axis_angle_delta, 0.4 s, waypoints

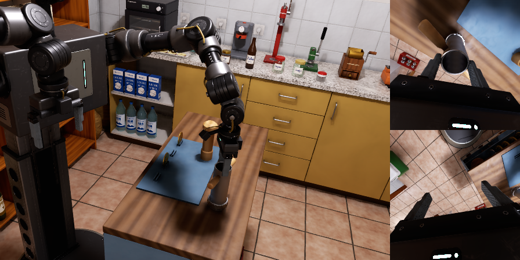R 345 -174 341, 0 0 -100, 0 100 0, 110. L 628 232 164, 0 0 -100, -68 74 0, 59. Camera 1050 -616 825, -47 73 -49, 80 59 9

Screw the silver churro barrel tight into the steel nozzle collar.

right position: 0.1 0.0 0.0
left position: 0.1 0.1 0.3; rotation: -0.02 0.02 1.00 6.0; gripper: 6.9
